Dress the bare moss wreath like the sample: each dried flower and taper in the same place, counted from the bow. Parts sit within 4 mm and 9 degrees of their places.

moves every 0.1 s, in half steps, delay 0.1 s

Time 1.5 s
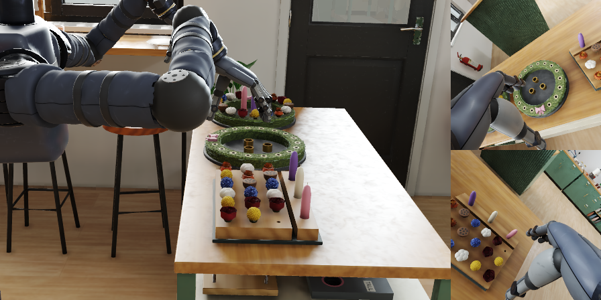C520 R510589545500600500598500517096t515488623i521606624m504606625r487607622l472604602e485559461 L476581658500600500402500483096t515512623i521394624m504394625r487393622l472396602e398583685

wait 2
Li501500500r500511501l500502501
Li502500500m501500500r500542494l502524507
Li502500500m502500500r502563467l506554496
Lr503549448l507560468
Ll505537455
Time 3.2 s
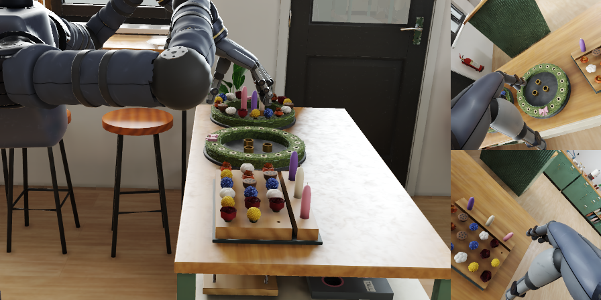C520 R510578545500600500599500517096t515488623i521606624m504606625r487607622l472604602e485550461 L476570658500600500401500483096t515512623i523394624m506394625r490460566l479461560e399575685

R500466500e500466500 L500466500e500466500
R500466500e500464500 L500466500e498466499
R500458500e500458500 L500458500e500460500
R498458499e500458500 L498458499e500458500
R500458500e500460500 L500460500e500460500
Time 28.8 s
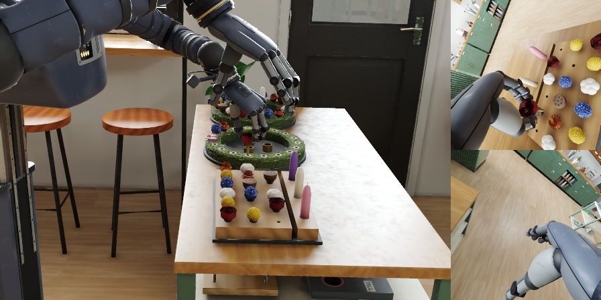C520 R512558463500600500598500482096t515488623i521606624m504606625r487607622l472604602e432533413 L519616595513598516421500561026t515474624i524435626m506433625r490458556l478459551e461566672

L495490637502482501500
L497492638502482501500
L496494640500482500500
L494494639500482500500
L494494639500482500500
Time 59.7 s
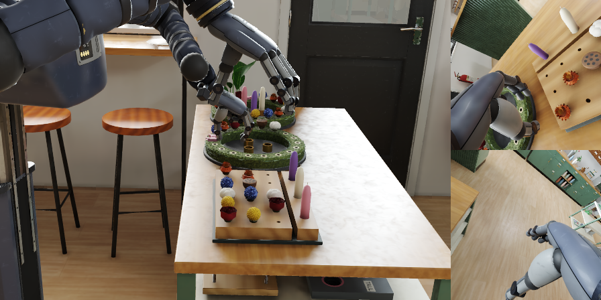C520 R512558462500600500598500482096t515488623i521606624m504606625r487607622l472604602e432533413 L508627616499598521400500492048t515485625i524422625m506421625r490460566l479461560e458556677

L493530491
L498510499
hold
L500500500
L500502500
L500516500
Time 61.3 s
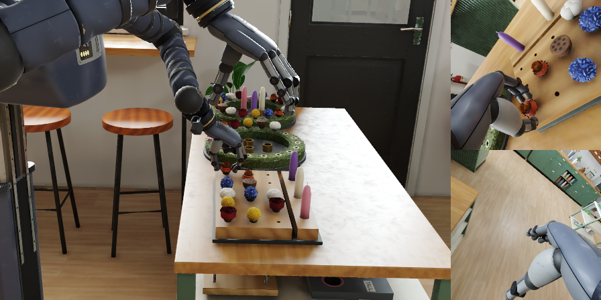C520 R512558462500600500598500482096t515488623i521606624m504606625r487607622l472604602e432533413 L506645612498598521400500493033t515478625i524430626m506430626r490460566l479461560e460567673

Lt500490497i499503499m500503498r500500497l500500497
L500496500
L500484500i500505499m500505498r500500497l501500497
L500466500m500505499r500500497
L501452503t501491499l501499498
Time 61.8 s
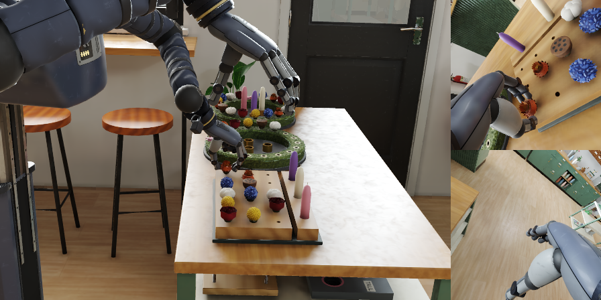C520 R512558462500600500598500482096t515488623i521606624m504606625r487607622l472604602e432533413 L506644612498598521400500493032t515476624i524430625m506429625r490460563l479461556e460567673

L505442508r500500497l500500498
L515432525500498500500
L530426548500496500500r499500497l500500498
L544430575500492500500
L553440594500490500500
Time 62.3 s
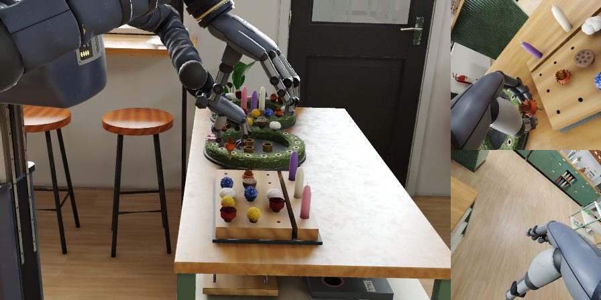C520 R512558462500600500598500482096t515488623i521606624m504606625r487607622l472604602e432533413 L510626620498598521400500491032t515476625i524430625m506430625r490460558l479460553e455551680

L560454606500488500500r500499499l500499499
L566468609500486500500
L568480613500484500500
L567484614500484500500r500499499l500499499
L567490614501484498500
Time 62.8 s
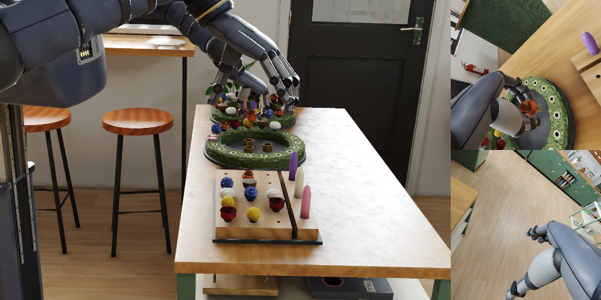C520 R512558462500600500598500482096t515488623i521606624m504606625r487607622l472604602e432533413 L525617646495598520402499480032t515476625i524430625m506429625r490459557l478459552e448539683

L567494614501484498500
L568500613501484498500t502491498r500498499
L568506613501484498500
L567520610500486500500
L562534607500488500500
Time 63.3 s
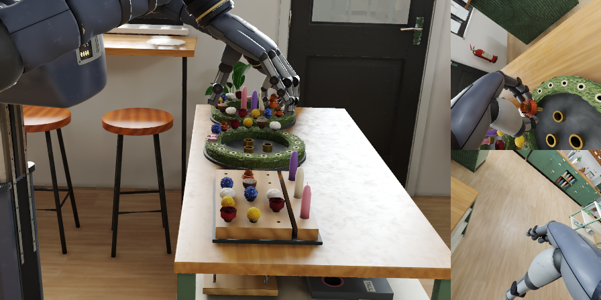C520 R512558462500600500598500482096t515488623i521606624m504606625r487607622l472604602e432533413 L545616680492598519407500464032t516476624i524430625m506430625r490457556l478458551e453544681

L552552592501490498500e544544477
L541562571501492498500e549544473
L528562542503496499500e539538474
L514552520
L504530505
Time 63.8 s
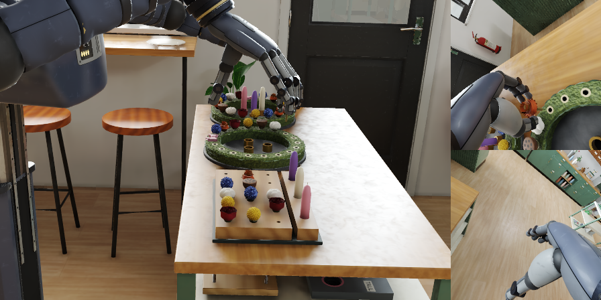C520 R512558463500600500598500482096t515488623i521606624m504606625r487607622l472604602e432533413 L556629699491598518410499457032t516476624i524430625m506430625r490457556l478458551e462553676

hold
L498502499
Lt500491498
L498502499
L499512497
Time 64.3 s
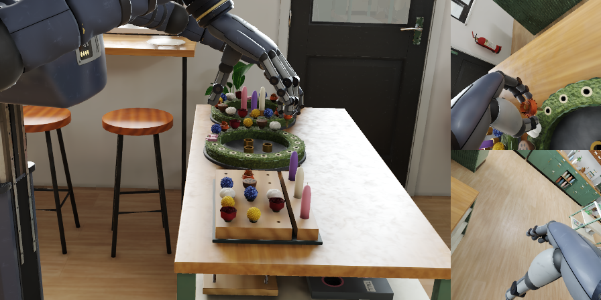C520 R512558462500600500598500482096t515488623i521606624m504606625r487607622l472604602e432533413 L556632700491598519409500458032t516476624i524430625m506430625r490457556l478458551e464555675

L498522499
L498528499
L498530499
L500532500
L500534500t500493499i499504500m500503499
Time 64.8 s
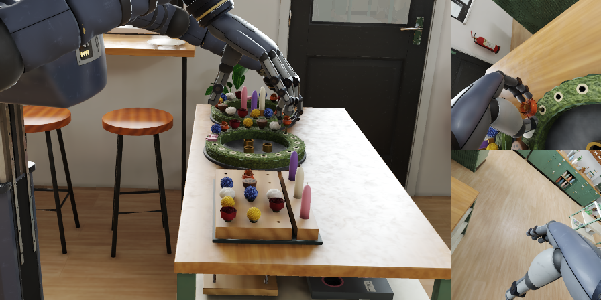C520 R512558462500600500598500482096t515488623i521606624m504606625r487607622l472604602e432533413 L556638700491598519409500458032t516476624i524430625m506430625r490457556l478458551e465558674

L500526500t500498500i500501500m500501500
L500516500t500501500i500499500m500499500
L500508500t500502500i500498500m500498500
Lt500503500i500496500m500497500
Lt500504500i500496500m500496500
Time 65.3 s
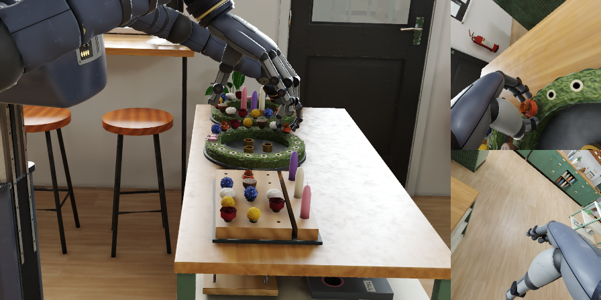C520 R512558463500600500598500482096t515488623i521606624m504606625r487607622l472604602e432533413 L556644700491598519409500458035t516478625i524428625m506428625r490457556l478458551e467561672

Lt500506500i500494500m500494500r500502504l501502502
Ll501503503
Lr500502507l500501504
L499496502r500500504l500501503
L500480500r500500504
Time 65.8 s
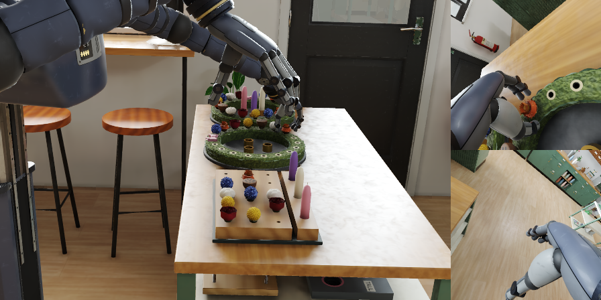C520 R512558463500600500598500482096t515488623i521606624m504606625r487607622l472604602e432533413 L556644700491598519409500458048t515485625i524422626m506422625r490459560l479461554e467561672

L499460497l500500502
L495442485500502500500r500500502l500500502
L491430469500506500500r500500502
L484424441500512500500l501500502
L476428416498518499500t500499500i500501500m500501500r500501501l501500502
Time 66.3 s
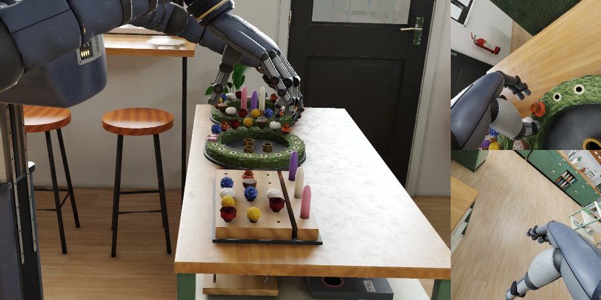C520 R512558463500600500598500482096t515488623i521606624m504606625r487607622l472604602e432533413 L555631695492598520408500460049t515485625i524422626m506421625r490459565l478461558e460552677

L469442395499524502500t500494499i500503499m500503499r500501499l500500501
L466456385499528502500t500499500i500501500m500501500r500501500l500500501
L466472377499532502500t500496500i500502500m500502500r500500499l500499500
L464482376499536502500t499501500i500500501m500500501r500500501l500500501
L463488375499538502500
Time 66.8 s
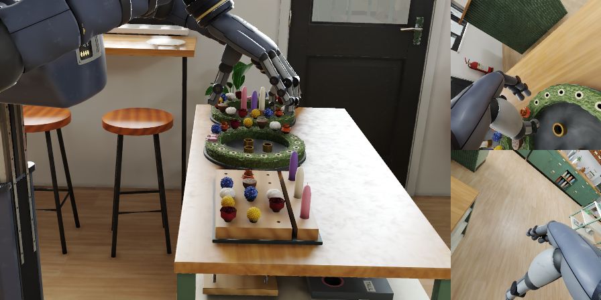C520 R512558462500600500598500482096t515488623i521606624m504606625r487607622l472604602e432533413 L548618669496598521402500481044t515482624i524423625m506423625r490460565l479461559e454544681

L463490375497540501500
L464492374497540501500t500501500
L465494375499540502500i500500499
L464494376500542500500
L464496376500542500500e526524488
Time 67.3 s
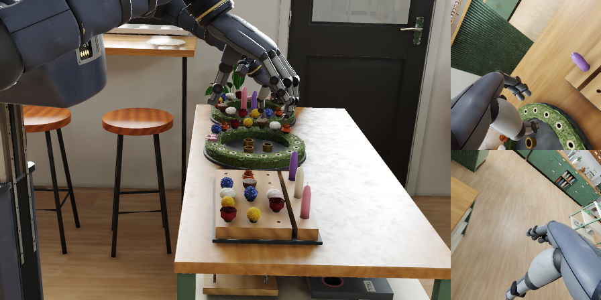C520 R512558462500600500598500482096t515488623i521606624m504606625r487607622l472604602e432533413 L538615635504598521402500518044t515483624i524424626m506423626r490460566l478461560e454545681

L464498376499540502500e537528480
L464500376499538502500
L464504376498536499500
L463512378498536499500
L466526382500532500500
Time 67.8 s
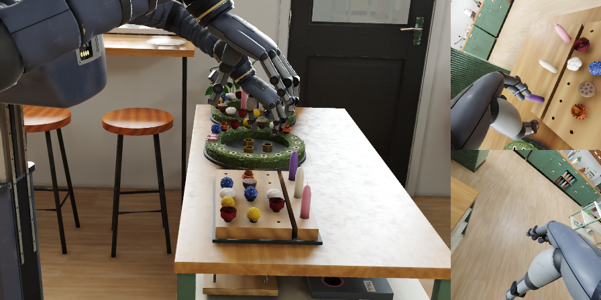C520 R512558462500600500598500482096t515488623i521606624m504606625r487607622l472604602e432533413 L529615601511598518415500552044t515483624i524424625m506423626r490460566l478461560e464555675

L468538386499528502500
L472554402499522502500
L478562424500516500500e527554451
L484560453500510500500e513538466
L493548477
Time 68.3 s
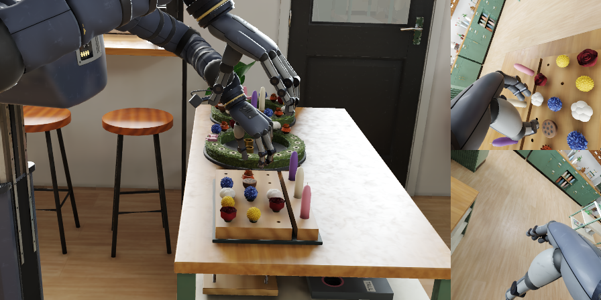C520 R512558462500600500598500482096t515488623i521606624m504606625r487607622l472604602e432533413 L522627573514598515430499571044t515483624i524424625m506423626r490460566l478461560e475571661

L497528493
hold
hold
hold
L500500500
hold
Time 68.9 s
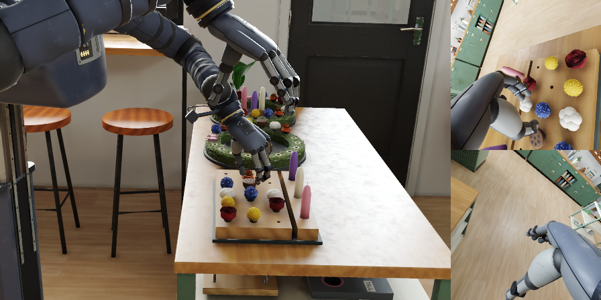C520 R512558462500600500598500482096t515488623i521606624m504606625r487607622l472604602e432533413 L521633570515598515431500572044t515483624i524424625m506423626r490460566l479461560e475575658

L500510500
L500524500
L499538502
L501544503
L500538500t500495500i500504500m500506499
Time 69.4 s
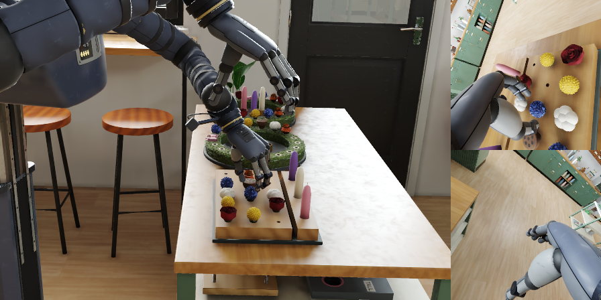C520 R512558462500600500598500482096t515488623i521606624m504606625r487607622l472604602e432533413 L520639570515598515431500572044t515483624i524424625m506423626r490460566l479461560e475577658

L500526500
L500514500i500504500m500506499
L500506500t500496500i500504500m500505500
Lt500496500i500504500
Lt500496500i500504500m500504500
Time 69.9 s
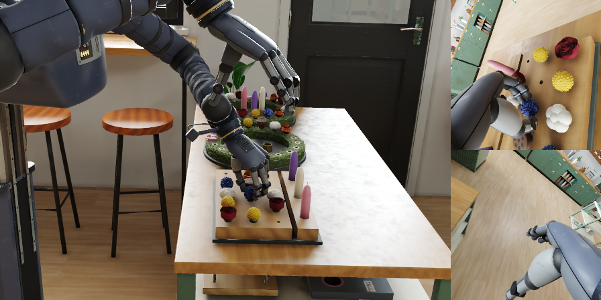C520 R512558462500600500598500482096t515488623i521606624m504606625r487607622l472604602e432533413 L521644570515598515431500572032t515477624i524429625m506431625r490460566l479461560e473580657

Lt500501500i500504500m501500500
Li500504500
Lt500496499i499500500m500501499l500500499
L500490500t501490498i499500500m499504499r500500498l501500498
L500476500t501493499i500499500m499502500r500500497l501500497
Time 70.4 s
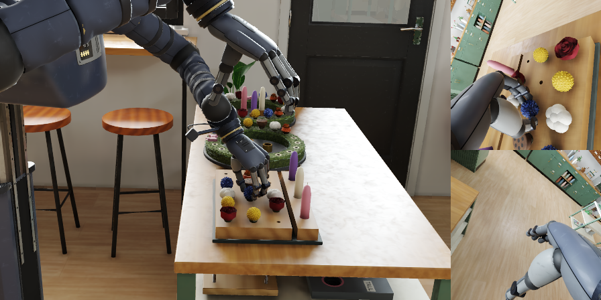C520 R512558462500600500598500482096t515488623i521606624m504606625r487607622l472604602e432533413 L521644570515598515431500572029t515476624i524432625m507432625r490460566l478461560e473580657

L499460502i500502499m500503499
L500448504t500495499i500503499m500504499r500500497l500500497
L506438517500498500500r500500497
L513428536500494500500r500500497l500500498
L523428563500486500500t500494499l500499498e490440545
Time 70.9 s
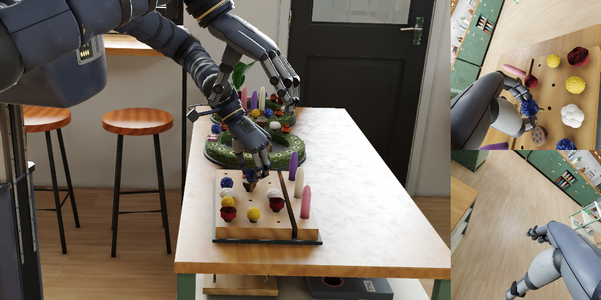C520 R512558462500600500598500482096t515488623i521606624m504606625r487607622l472604602e432533413 L521631573515598515430500571028t515475624i524432625m506432625r491460561l479461555e474575659

L531434588500480500500r499499498e477430554
L537446606500474500500m500504499
L542460613500470500500r500499498l500499499
L543472619500466500500i499503500
L544482622500462500500t499493499r500499499l500499499
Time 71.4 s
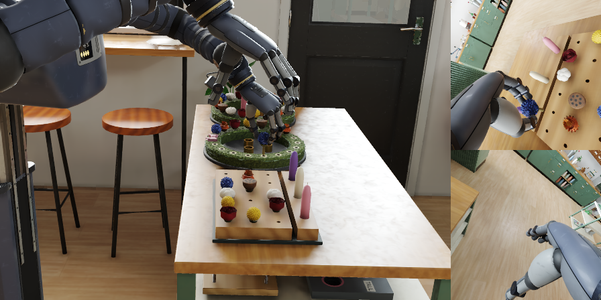C520 R512558463500600500598500482096t515488623i521606624m504606625r487607622l472604602e432533413 L531616599511598517416500554028t515475624i524432625m506433625r490459559l478459553e467558673

L545488620500460500500r500499499
L545490620502460501500i500503499l500500499
L544490622502460501500r500499499
L544492622500458500500t501492498m500505498l500500499
L544496622501458498500r499499499
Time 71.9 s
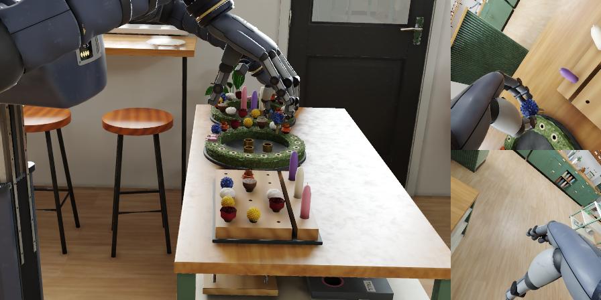C520 R512558462500600500598500482096t515488623i521606624m504606625r487607622l472604602e432533413 L542613632503598520402499519028t514475624i524432625m506433625r490458557l478459552e458548679

L544498622501460498500
L545500620500462500500
L545506620500464500500
L543518619503466499500e520510491
L542530618503468499500
